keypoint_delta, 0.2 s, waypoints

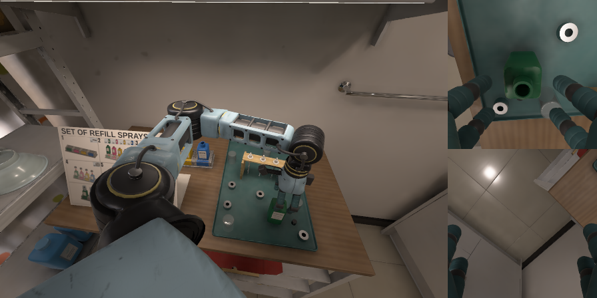R 503 252 40, 0 100 0, -58 0 82, 112, tips 19 -66 131, 19 66 131, -19 66 131, -19 -66 131. L 181 470 280, 0 100 0, 24 0 97, 57, tips 19 36 131, 19 -36 131, -19 -36 131, -19 36 131. Base. Head 55 43. Camera 606, 0 68 73, 100 0 0

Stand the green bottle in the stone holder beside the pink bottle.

R500500500500500500500500500i500500500m500500500r500500500 L499518500501500505500501496t500500500i500500500m500500500r500500500 B500500500
